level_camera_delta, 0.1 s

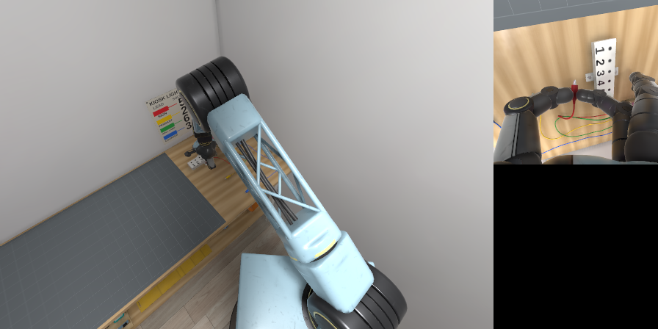R -206 883 691, -10 99 13, -49 -16 86, 4, tips 0 -16 158, 30 100 174, 0 11 160, -30 101 173. Camera 968, 0 80 60, 100 0 0

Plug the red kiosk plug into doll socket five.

R489493530509498482496t500511493i500501500m500483490r500500499
